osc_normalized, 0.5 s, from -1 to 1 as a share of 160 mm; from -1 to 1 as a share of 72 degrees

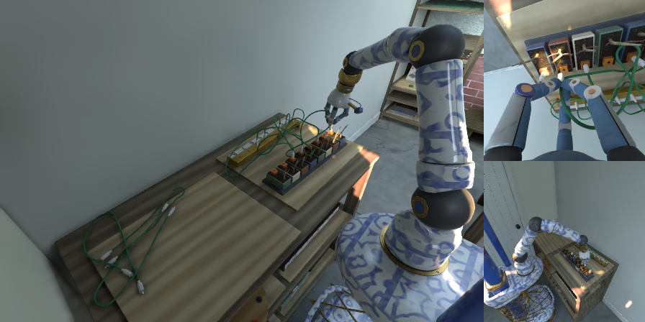R 492 -318 991, 19 -6 -98, 70 71 9, 1, tips 0 -15 147, 6 0 147, -4 4 147. Base. Camera 99 584 1537, 55 -55 -63, -72 -69 -3

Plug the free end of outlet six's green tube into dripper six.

[0.037, 0.001, -0.046, 0.002, 0.020, -0.007, 1.00, 0.000, 0.000, 0.000, 0.000, 0.000, 0.000, 0.000, 0.000, 0.000, 0.000, 0.000, 0.000]
